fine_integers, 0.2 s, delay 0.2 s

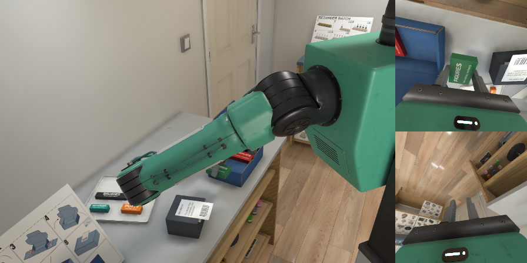R 436 -301 939, 38 0 -92, -1 100 0, 26. L 407 287 942, 22 19 -96, -65 76 0, 53. Base. Camera -440 587 1649, 83 -23 -52, -31 -95 -7
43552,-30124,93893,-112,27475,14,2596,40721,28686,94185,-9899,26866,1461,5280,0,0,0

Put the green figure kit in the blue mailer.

43662,-30189,93806,-114,27480,4,2596,47462,21278,94109,-9933,26881,1492,4420,-5,6,0
